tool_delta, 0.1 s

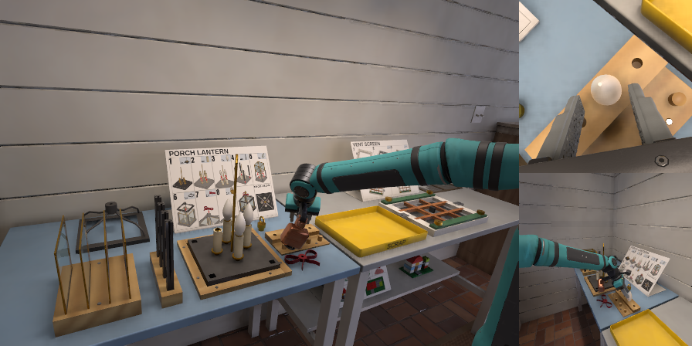R 180 480 963, 8 84 54, 99 0 -14, 45. Base. Camera 555, 2 31 95, 100 -7 0

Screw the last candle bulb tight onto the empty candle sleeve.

R500501522500500500500 B500500500
